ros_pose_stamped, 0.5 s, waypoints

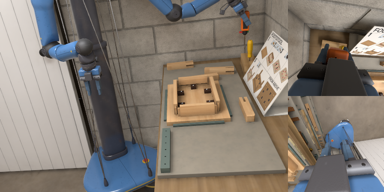R 306 -134 167, 0 0 -100, -50 -87 0, 40. L 281 819 289, 29 41 -87, 82 -58 0, 46. Base. Camera 1602 -407 753, -83 33 -44, 43 89 -13
right_pose: {position: {x: 0.3055, y: -0.1337, z: 0.1669}, orientation: {x: -0.966, y: 0.258, z: -0.002, w: 0.001}}
right_gripper: {position: 0.0399}
left_pose: {position: {x: 0.2814, y: 0.8187, z: 0.2888}, orientation: {x: -0.858, y: -0.444, z: -0.230, w: 0.118}}
left_gripper: {position: 0.0461}
base: {forward: 0.0000, left: 0.0000, turn_left: 0.000}

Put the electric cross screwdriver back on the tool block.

right_pose: {position: {x: 0.3055, y: -0.1339, z: 0.1668}, orientation: {x: -0.966, y: 0.258, z: -0.002, w: 0.001}}
left_pose: {position: {x: 0.2649, y: 0.8594, z: 0.2416}, orientation: {x: -0.859, y: -0.440, z: -0.231, w: 0.121}}
left_gripper: {position: 0.0364}
base: {forward: -0.0001, left: 0.0001, turn_left: 0.000}
